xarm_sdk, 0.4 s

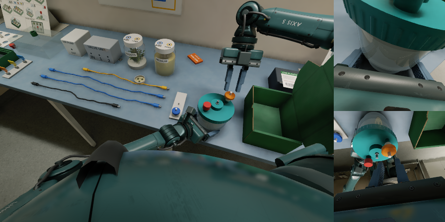R 381 -346 1048, -47 24 -85, -46 -89 0, 26. L 373 -290 871, 23 -90 -38, -97 -25 1, 97. Base. Head -18 54. Camera 99 -23 1415, 56 -18 -80, -31 -95 0
right.set_servo_cartesian([381.4, -345.7, 1047.8, 179.8, 31.4, -27.2])
right.set_gripper_position(203)
left.set_servo_cartesian([372.6, -289.8, 871.0, 178.8, -67.8, -74.4])
left.set_gripper_position(746)
base.move(0.0, 0.0, 0.0)
head.move(-18.0, 53.6)

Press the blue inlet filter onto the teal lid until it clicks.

right.set_servo_cartesian([415.7, -284.0, 1057.7, 179.9, 31.4, -29.7])
left.set_servo_cartesian([372.7, -289.6, 870.8, 178.1, -67.9, -73.6])
left.set_gripper_position(672)
base.move(0.1, -0.1, 0.0)
